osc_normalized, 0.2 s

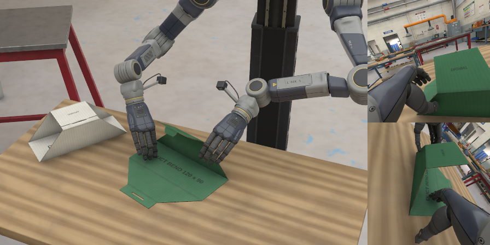R 408 -329 17, 0 -2 -100, 80 60 -2, 96, tips 15 -12 123, 21 106 124, 4 107 125, -13 107 122, -28 104 102. L 492 -115 80, 32 -46 -83, -91 9 -40, 57, tips 15 -9 124, 21 -81 125, 4 -82 125, -12 -82 122, -28 -84 110. Base. Camera 1753 166 1071, -80 -22 -56, -25 97 -2

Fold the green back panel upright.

[0.000, 0.000, 0.000, 0.000, 0.000, 0.000, -1.00, 0.000, 0.000, 0.000, 0.000, 0.000, 0.000, 0.000, 0.000, 0.000, 0.000, 0.000, 0.000, 0.000, 0.000, 0.000, 0.106, -0.050, -0.013, 0.004, 0.071, -0.007, 0.11, 0.003, -0.008, 0.006, 0.000, 0.000, 0.000, 0.000, 0.000, 0.000, 0.000, 0.000, 0.000, 0.000, 0.000, 0.000, 0.000, 0.000, 0.000]
